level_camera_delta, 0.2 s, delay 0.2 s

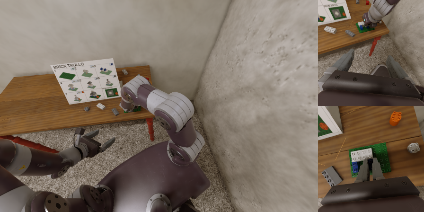R -201 749 499, -7 85 52, 99 0 13, 14. L -283 597 207, 30 66 68, 91 0 -41, 94. Base. Camera 784, 0 83 55, 100 0 0

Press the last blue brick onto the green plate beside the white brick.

R501502499503500502486 L500500500
